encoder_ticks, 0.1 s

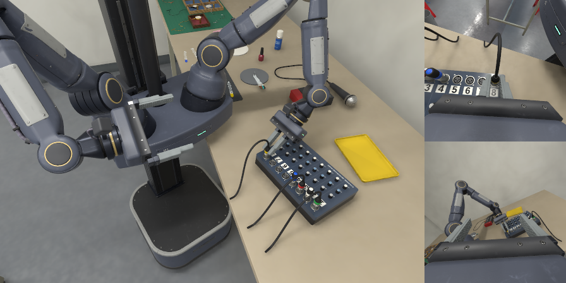R joints 39 10 23 124 64 77 70, 362 -104 375, 14 99 -7, 90 -16 -41, 110. L joints 41 37 14 115 16 44 45, 356 210 85, -4 -69 -72, -100 5 0, 17. Torso joints 556. Base. Camera 760 -275 768, -58 37 -73, 56 83 -2
2490,2161,2308,3457,2781,2921,2843,110,2514,2470,2205,3357,2234,2546,2562,17,556,0,0,2048

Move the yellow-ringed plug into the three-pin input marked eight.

2490,2161,2308,3458,2781,2921,2841,110,2517,2469,2207,3357,2235,2549,2559,0,557,0,0,2048
